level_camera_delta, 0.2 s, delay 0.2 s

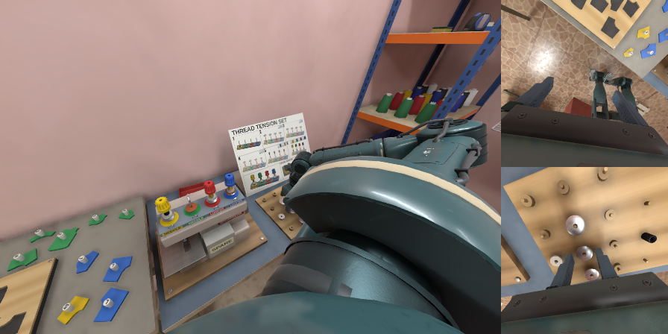R 167 518 428, 0 100 -1, 86 1 51, 41. L -436 229 -158, 0 100 0, 63 0 78, 110. Base. Head -51 37. Camera 1341, 0 60 80, 100 0 0

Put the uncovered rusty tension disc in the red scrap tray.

R484429494 L500500500 E501500
